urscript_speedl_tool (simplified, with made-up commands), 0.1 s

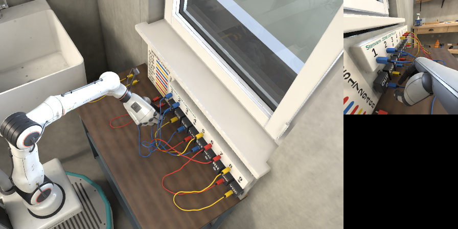R 25 1182 791, 55 77 33, 52 0 -86, 10, tips 21 44 177, 22 89 178, 9 61 105, -14 57 94, -30 55 85. Base. Camera 1248, 5 83 55, 100 -7 0

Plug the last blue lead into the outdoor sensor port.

speedl(in_tool([0.000, 0.000, 0.000, 0.00, 0.00, 0.00]), a=5)
rq_move(247)
set_thumb([0.000, 0.029, 0.000])
set_index([0.006, -0.028, 0.000])
set_middle([0.000, 0.000, 0.000])
set_ring([0.000, 0.000, 0.000])
set_little([0.000, 0.000, 0.000])
set_base([0.000, 0.000, 0.00])
